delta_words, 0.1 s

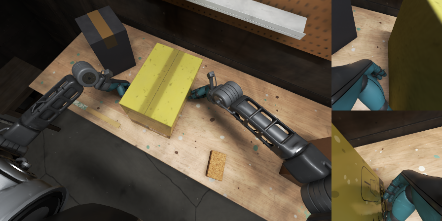R 127 632 328, -72 68 13, 61 53 59, 22, tips 3 29 122, 19 65 125, 4 66 125, -12 67 122. L -146 618 286, 50 67 -55, -21 -53 -83, 96, tips 15 12 123, 21 -106 124, 4 -106 125, -13 -107 122. Base. Head 28 69. Camera 689, 0 93 36, 100 0 0

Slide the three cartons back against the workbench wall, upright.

R left 47 up 3 away 31 tipaway 1 ccw 5 tipleft 1 open 3t518498503i502501501m500500500r500500500 L left 24 up 2 near 5 ccw 7 B500500501
